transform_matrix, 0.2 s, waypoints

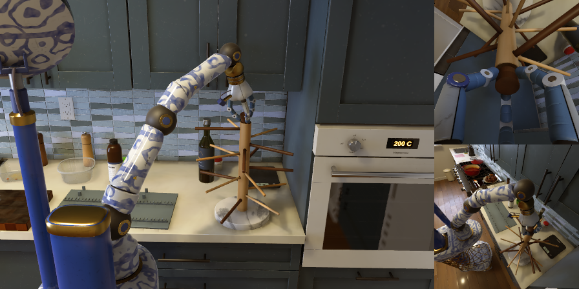R 468 -389 422, 23 -24 -94, 94 30 16, 26, tips 0 -21 145, 19 11 146, -18 9 146. Base. Camera -969 -372 906, 92 5 -38, 7 -100 1
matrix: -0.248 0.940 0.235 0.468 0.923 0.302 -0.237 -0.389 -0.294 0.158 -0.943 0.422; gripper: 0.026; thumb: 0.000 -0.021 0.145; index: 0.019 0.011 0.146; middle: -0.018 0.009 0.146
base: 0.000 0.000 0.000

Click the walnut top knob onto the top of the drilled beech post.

matrix: -0.248 0.940 0.235 0.468 0.923 0.303 -0.236 -0.389 -0.293 0.158 -0.943 0.412; gripper: 0.011; thumb: 0.001 -0.003 0.136; index: -0.005 -0.005 0.130; middle: 0.004 0.000 0.133
